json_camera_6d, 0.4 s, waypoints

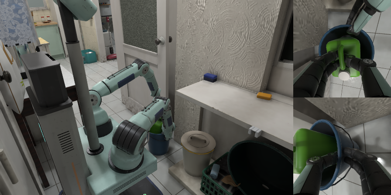R 170 328 1727, 1 37 93, 43 84 -34, 4, tips 0 -12 176, 15 13 177, -15 16 178. L 118 191 1757, 15 84 52, -69 47 -55, 0, tips 0 9 175, 15 -5 178, -15 -6 177. Camera 1354, -4 -89 -46
{"right": {"position": [0.170, 0.328, 1.727], "rotation": [0.905, -0.399, 0.149, 0.426, 0.838, -0.340], "gripper": 0.004, "thumb": [0.000, -0.012, 0.176], "index": [0.015, 0.013, 0.177], "middle": [-0.015, 0.016, 0.178]}, "left": {"position": [0.118, 0.191, 1.757], "rotation": [0.708, 0.274, -0.651, -0.689, 0.466, -0.554], "gripper": 0.000, "thumb": [0.000, 0.009, 0.175], "index": [0.015, -0.005, 0.178], "middle": [-0.015, -0.006, 0.177]}}

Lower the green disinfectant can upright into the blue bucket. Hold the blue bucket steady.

{"right": {"position": [0.169, 0.327, 1.727], "rotation": [0.908, -0.395, 0.137, 0.418, 0.844, -0.336], "gripper": 0.000, "thumb": [0.000, -0.005, 0.173], "index": [0.015, 0.006, 0.175], "middle": [-0.015, 0.009, 0.176]}, "left": {"position": [0.119, 0.199, 1.759], "rotation": [0.706, 0.266, -0.656, -0.689, 0.470, -0.551], "gripper": 0.000, "thumb": [0.000, -0.016, 0.160], "index": [0.015, 0.016, 0.166], "middle": [-0.015, 0.014, 0.166]}}
